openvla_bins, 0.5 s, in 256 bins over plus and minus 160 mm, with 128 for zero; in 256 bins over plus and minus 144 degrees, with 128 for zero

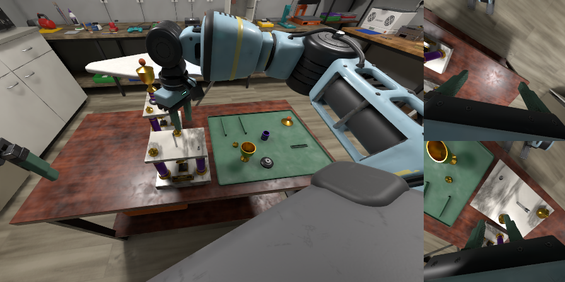R -91 -62 447, 0 65 76, -53 64 -55, 41. L -386 89 275, 0 65 76, -90 33 -28, 110. Base. Head -26 49. Camera 512, 0 -65 -76

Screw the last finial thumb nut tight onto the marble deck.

180 99 121 128 116 115 95 128 128 128 128 128 128 255 128 128 128 128 128
